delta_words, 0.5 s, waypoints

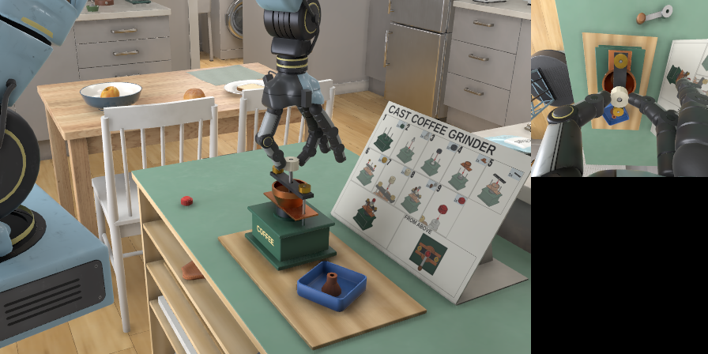R 53 444 1141, 1 100 0, 90 -1 44, 25, tips 0 -25 175, 30 98 175, 0 23 177, -30 98 176. Camera 1445, 0 39 92, 100 0 0

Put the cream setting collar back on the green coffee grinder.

R down 30 open 1t500499500i500500500m500501500r500500500
